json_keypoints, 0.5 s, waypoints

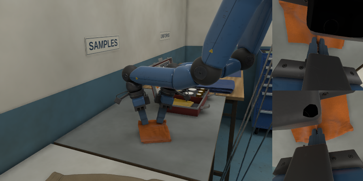R 424 117 59, 20 14 -97, 60 -80 0, 3. L 478 159 57, -20 -14 -97, -60 80 0, 8. Base. Camera 0 891 457, 56 -78 -28, -82 -57 -3
{"right": {"points": [400.2, 100.1, 175.8, 417.1, 126.6, 59.5, 430.7, 108.3, 59.5]}, "left": {"points": [501.4, 176.7, 173.2, 469.1, 170.7, 57.0, 485.9, 148.1, 56.9]}, "base": [0.0, 0.0, 0.000]}

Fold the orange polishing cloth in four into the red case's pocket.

{"right": {"points": [401.3, 96.9, 205.3, 417.5, 122.8, 88.8, 430.1, 106.2, 88.7]}, "left": {"points": [500.9, 175.3, 203.3, 469.0, 168.5, 87.0, 485.6, 146.8, 86.9]}, "base": [-0.1, 0.0, 0.000]}
